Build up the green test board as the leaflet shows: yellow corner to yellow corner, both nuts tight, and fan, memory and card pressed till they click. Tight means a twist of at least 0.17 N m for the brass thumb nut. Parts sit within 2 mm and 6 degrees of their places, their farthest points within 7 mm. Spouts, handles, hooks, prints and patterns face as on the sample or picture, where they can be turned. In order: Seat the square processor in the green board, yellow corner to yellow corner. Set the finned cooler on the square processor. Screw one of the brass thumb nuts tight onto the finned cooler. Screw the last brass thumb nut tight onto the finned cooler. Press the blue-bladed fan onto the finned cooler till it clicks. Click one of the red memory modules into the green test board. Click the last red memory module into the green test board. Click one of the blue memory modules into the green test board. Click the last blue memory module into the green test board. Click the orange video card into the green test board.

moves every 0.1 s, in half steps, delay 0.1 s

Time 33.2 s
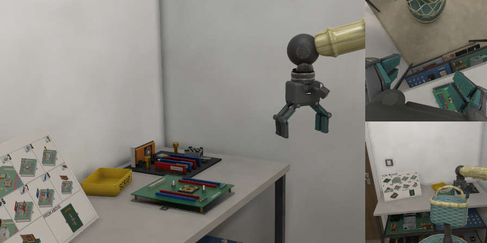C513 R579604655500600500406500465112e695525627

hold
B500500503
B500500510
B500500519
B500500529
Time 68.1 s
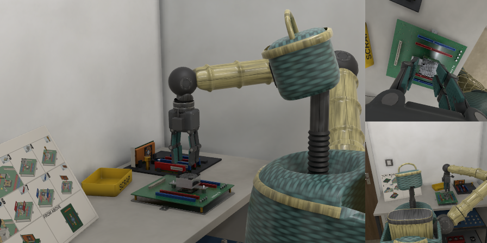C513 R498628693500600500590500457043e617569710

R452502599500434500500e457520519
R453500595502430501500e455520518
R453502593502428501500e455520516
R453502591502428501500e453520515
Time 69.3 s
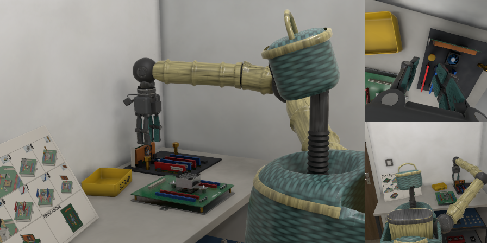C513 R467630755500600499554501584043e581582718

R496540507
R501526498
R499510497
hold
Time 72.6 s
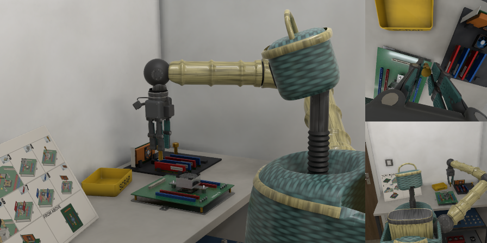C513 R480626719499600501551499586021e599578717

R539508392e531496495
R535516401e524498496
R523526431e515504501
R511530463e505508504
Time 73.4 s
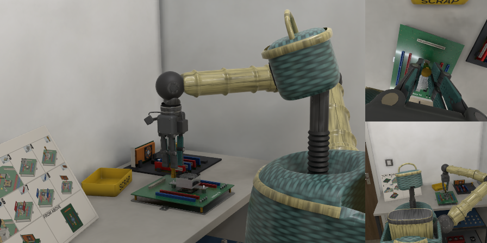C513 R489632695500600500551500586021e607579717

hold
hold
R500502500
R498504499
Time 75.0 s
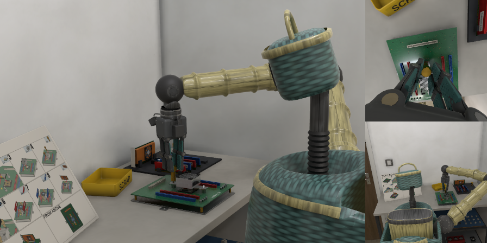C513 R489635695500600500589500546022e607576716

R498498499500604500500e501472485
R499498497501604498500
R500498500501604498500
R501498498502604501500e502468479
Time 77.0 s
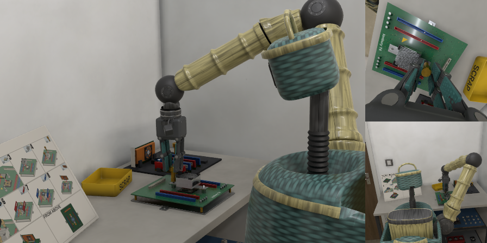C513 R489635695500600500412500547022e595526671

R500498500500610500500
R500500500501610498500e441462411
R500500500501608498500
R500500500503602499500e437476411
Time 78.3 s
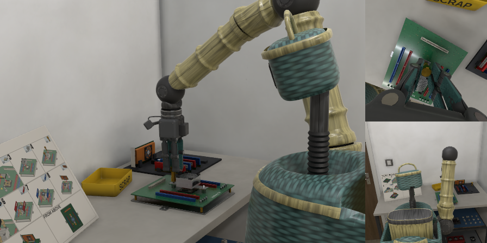C513 R489635695499600500534500594022e571513634

hold
hold
hold
R500494500e494500490
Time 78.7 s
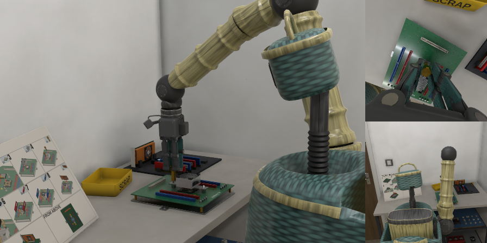C513 R489634695500600500534500594022e570512633

R500488500e489498481
R501488498e487498480
Re486498482
R500498500
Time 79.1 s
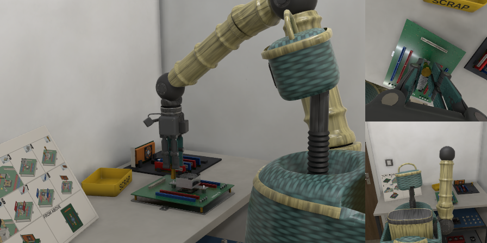C513 R489632695499600500534500594022e568512630

R498498499
hold
hold
Re490502493
Re483502485
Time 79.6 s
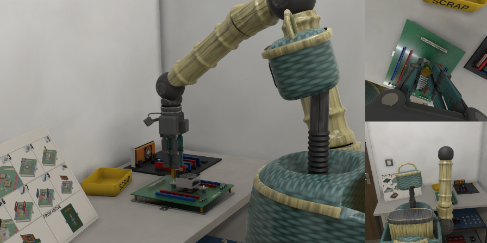C513 R489632695500600500534500594022e567512628

Re479502479
Re479502479
hold
hold
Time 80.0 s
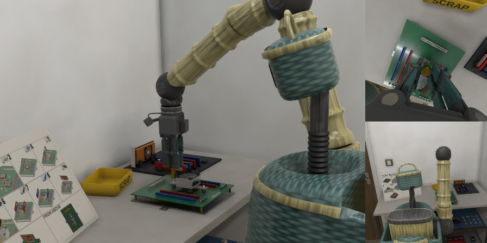C513 R489632695500600500534500594022e564512625

hold
R498502499e488502492
R497504496e478502485
R497506496e478504485
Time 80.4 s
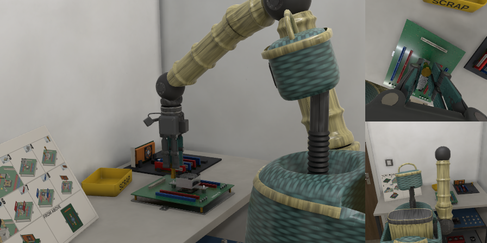C513 R489632695499600500534500594022e563512624

R498506499e480504486
R502508501e478504487
R501508498e479504488
R501506498e487504494
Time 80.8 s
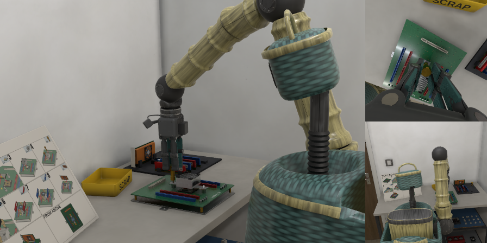C513 R488634695499600500534500594022e558512620

Re494504499
R500504500498500499500
hold
hold
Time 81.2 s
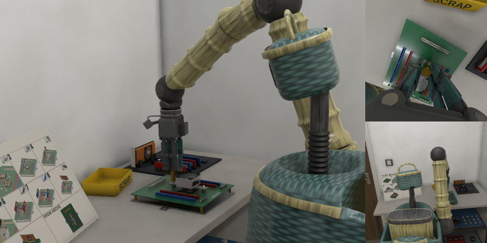C513 R488634694500600500534500594022e557513619

R500502500500518500500e467506466
R502500501500534500500e448512448
R498498499501538498500
R500498500502536501500
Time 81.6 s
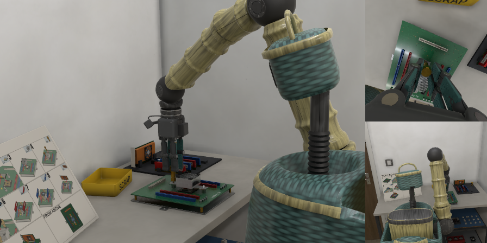C513 R488634695500600499546501589022e551514614

R502500501502524501500
R501500498500508500500
hold
R500498500
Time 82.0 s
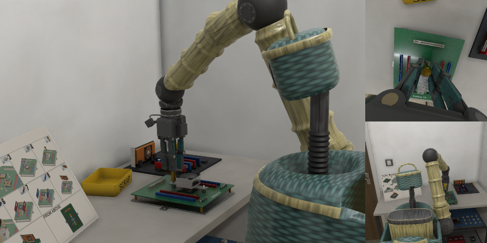C513 R488634694500600500561500580022e546515609

R500498500500500500510
R500498500500500500509
R500500500
hold
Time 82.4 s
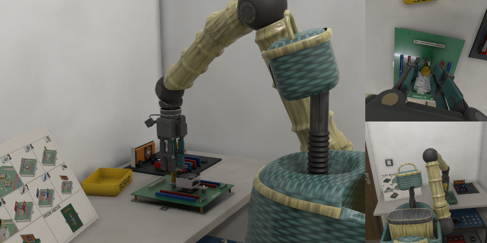C513 R488634694500600500561500580032e547515609

hold
hold
Re509496509
Re524492523
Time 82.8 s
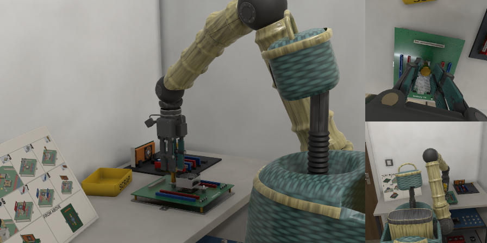C513 R488634695500600500560500580031e547515609

Re533490532
Re533492532
hold
hold
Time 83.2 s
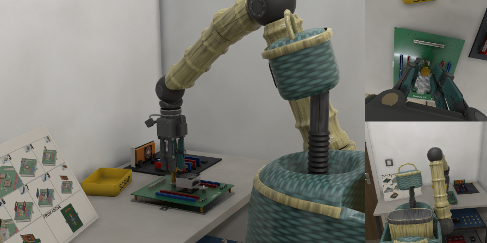C513 R488634695499600500560501580031e553514615

hold
R501500498500494500500
R501502498500486500500e495502496
R501502498500470500500e488502488
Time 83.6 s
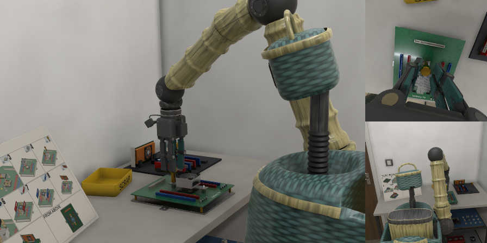C513 R488635694499600500558500582031e554513616

R498500499500454500500e489502490
R500500500500448500500
R500500500500450500489
R500500500500464500500
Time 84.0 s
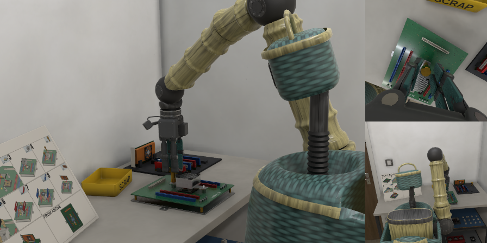C513 R488635694500600500527500596030e553514615

hold
R500498500500522500500
R500498500500552500500
R500498500501564498500e453512455
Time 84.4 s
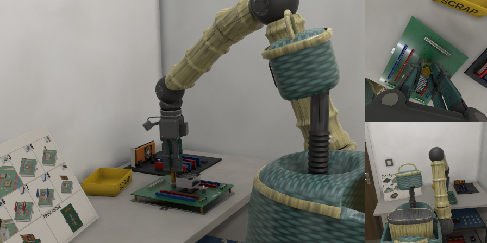C513 R488635694500600499529501596022e554513617

R500498500503562499500
R500498500502540501500
hold
hold
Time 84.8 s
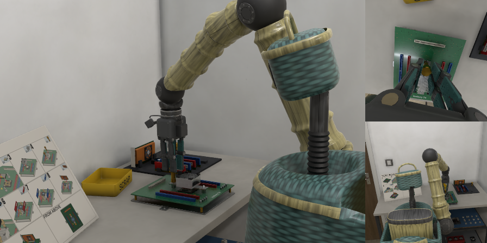C513 R488635694499600500561501580022e546516609

R499498502501500498509
hold
hold
R501500498
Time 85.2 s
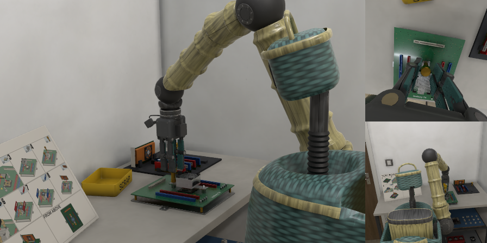C513 R488635695500600500561500579031e545516608

hold
hold
hold
Re513496511
Re528490525
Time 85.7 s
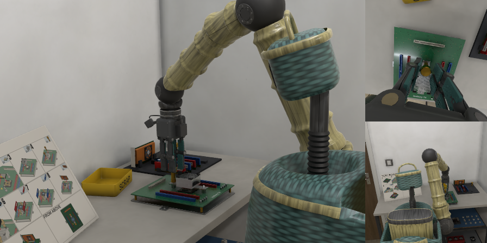C513 R488635694500600500561500579031e545516608

Re535488533
Re533490532
hold
hold
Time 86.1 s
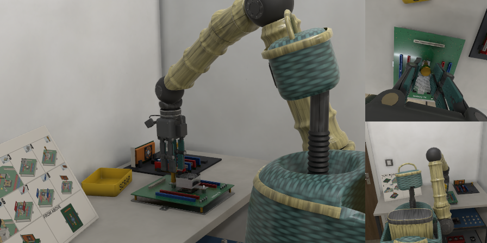C513 R488635694500600500561500579031e552514614

hold
R500500500499494502500e500500500
R502500501499486502500e498500499
R500500500500470500500e494502495
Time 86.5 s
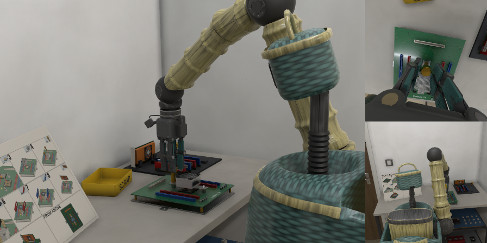C513 R488635694500600500559500581031e552514615

R498500499500454500500e492502494
R500500500500448500500
R500500500500450500489
R503500499500464500500
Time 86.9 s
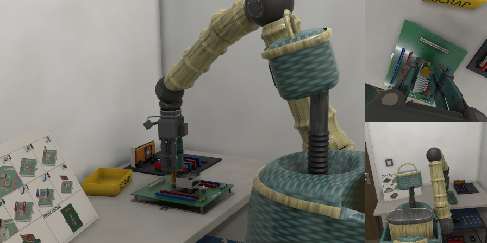C513 R488635694500600500532500595031e552514615

hold
R499498502500522500500
R499498502500552500500
R499498502500564500500
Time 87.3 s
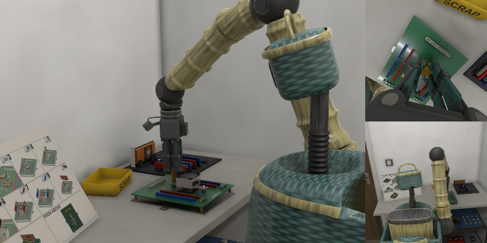C513 R488635694499600499523501597022e554513617

R499498502503562499500
R501498503503540499500
Re493502492
hold
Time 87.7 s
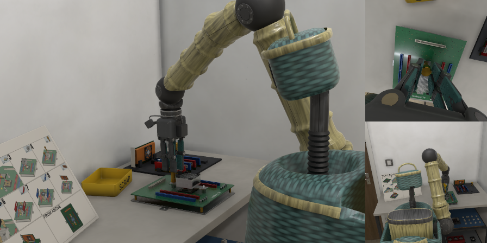C513 R488635694499600499559501580022e545516608

hold
R500500500500500500500
hold
hold
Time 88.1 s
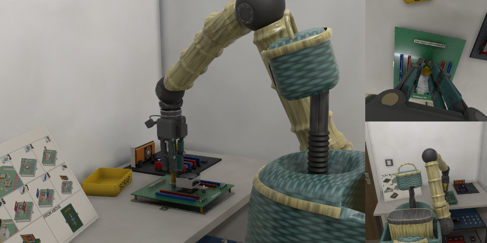C513 R488635694499600499560501580022e545516609

hold
R500500500500500500509
hold
hold
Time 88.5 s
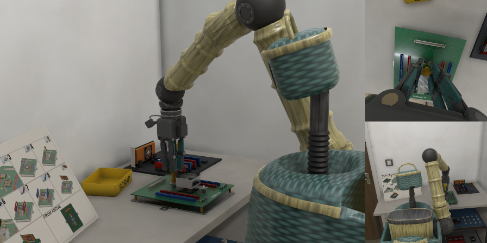C513 R488635694499600499560501580022e546516609

hold
hold
hold
hold
Re517494515
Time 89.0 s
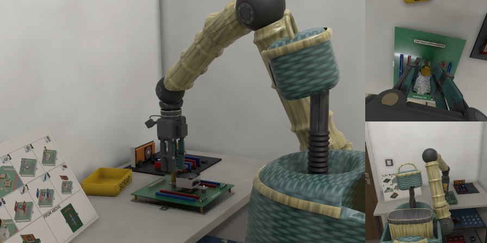C513 R488635694499600499560501580031e545516609

R500500500503502499500e534488530
Re537490534
R500500500500500500500
hold
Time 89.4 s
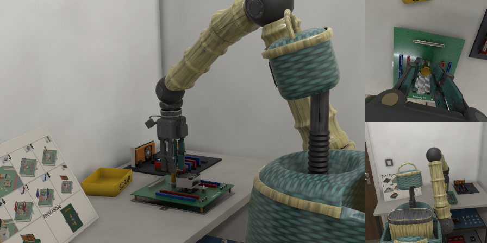C513 R489635695500600500561500579031e551514614

R499498497
hold
hold
hold
R499500502500494500500e497500501
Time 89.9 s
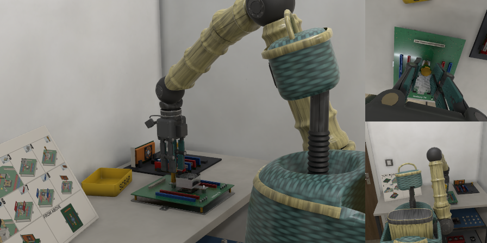C513 R488635694500600500561500580031e552514614

R501498503500486500500e494502499
R499498502500470500500e492502494
R500500500500454500500e492502494
R500500500500448500500
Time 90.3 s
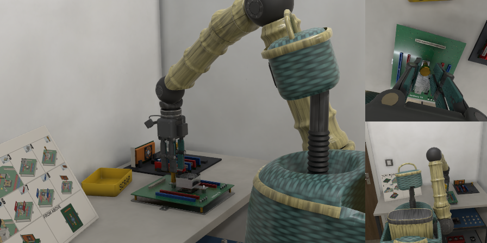C513 R488635695500600500550500586031e551514614

R500500500500450500489
R500500500499466502500
R500498500
R500498504500520500500
